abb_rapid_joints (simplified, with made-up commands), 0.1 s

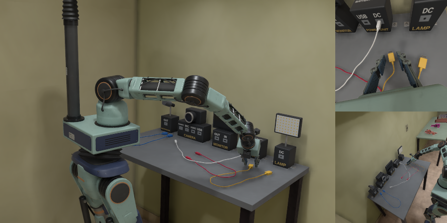R joints 68 82 49 78 -18 22 -70, 645 -273 34, 60 30 -74, 44 -90 0, 40. Torso joints 437. Base. Camera -739 -1266 687, 63 74 -24, 77 -64 3
MoveAbsJ [67.8,81.6,49.3,77.6,-17.6,22.4,-69.9], v10, fine, tool0;
g_MoveTo 40.2;
Set_torso [436.7];
Set_base [0.0,0.0,0.0];

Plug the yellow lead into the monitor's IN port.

MoveAbsJ [67.6,82.6,49.1,77.0,-17.8,22.0,-70.3], v80, fine, tool0;
Set_base [0.2,0.0,0.0];
